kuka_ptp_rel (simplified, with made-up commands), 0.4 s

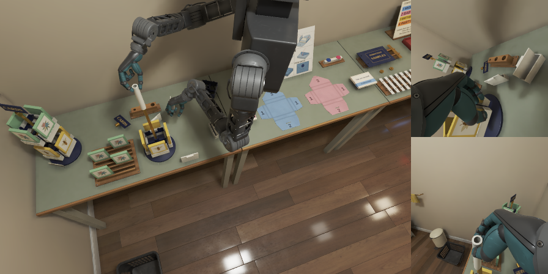R joints 63 0 -59 89 54 -68 56, 474 241 545, -29 50 -82, 86 51 0, 17, tips 15 28 124, 24 60 125, 6 59 125, -10 43 56. L joints -3 11 -48 102 -40 -83 46, 394 95 160, 4 41 -91, -100 -5 -7, 24, tips 15 -27 124, 24 -66 126, 6 -66 125, -10 -40 66. Torso joints 632. Base. Camera 56 804 1311, 11 -46 -88, -98 -21 -1

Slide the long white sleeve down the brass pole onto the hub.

R: PTP_REL {A1 1.10, A2 -0.55, A3 -1.02, A4 -0.73, A5 -0.85, A6 -1.24, A7 -0.18}
R: GRIP(1.3)
